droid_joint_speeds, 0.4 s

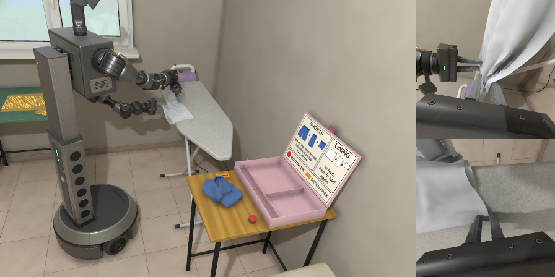R joints 54 -17 -27 31 3 -73 46, 712 -24 95, 30 -10 -95, 30 95 0, 18. L joints 18 0 -67 68 51 -11 111, 584 -13 81, 98 -17 -10, -10 2 -99, 19. Torso joints 854. Base. Camera -648 -1543 1049, 64 56 -53, 70 -71 9

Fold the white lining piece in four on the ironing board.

[-0.04, 0.03, 0.02, 0.10, -0.01, -0.06, -0.02, 0.92, -0.01, -0.02, 0.01, -0.05, 0.00, 0.03, 0.02, 0.92, 0.000, 0.000, 0.000, 0.000]
